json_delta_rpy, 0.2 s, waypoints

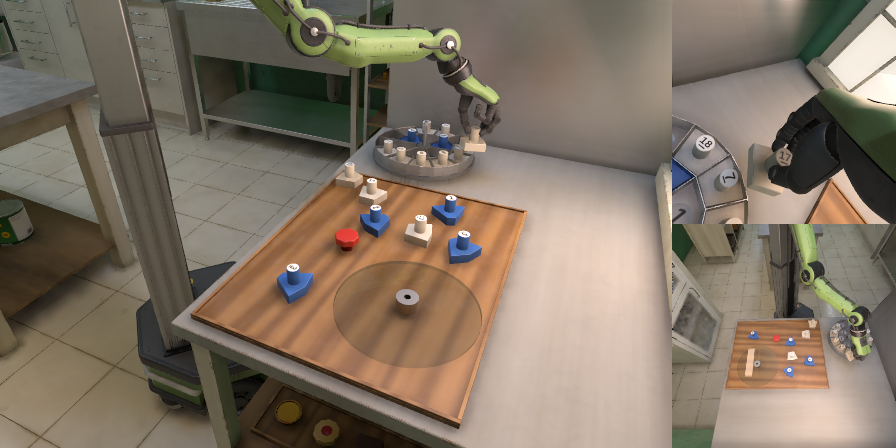R 651 -344 126, -1 -2 -100, 91 -42 0, 15, tips 16 32 124, 24 61 125, 7 62 125, -10 43 56. Base. Camera -42 -1211 568, 30 77 -56, 93 -37 -1

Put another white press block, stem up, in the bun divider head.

{"arm": {"position": {"x": -0.4, "y": 0.0, "z": 0.4}, "rotation": {"roll": 0.0, "pitch": -0.1, "yaw": 0.0}, "grip": 0.00, "thumb": {"thumb_x": 2.1, "thumb_y": 16.1, "thumb_z": -5.1}, "index": {"index_x": -1.8, "index_y": -9.1, "index_z": -2.9}, "middle": {"middle_x": -0.3, "middle_y": -7.0, "middle_z": -2.8}, "ring": {"ring_x": 0.0, "ring_y": -0.8, "ring_z": 0.5}}, "base": {"forward": 0.0, "left": 0.0, "turn_left": 6.0}}
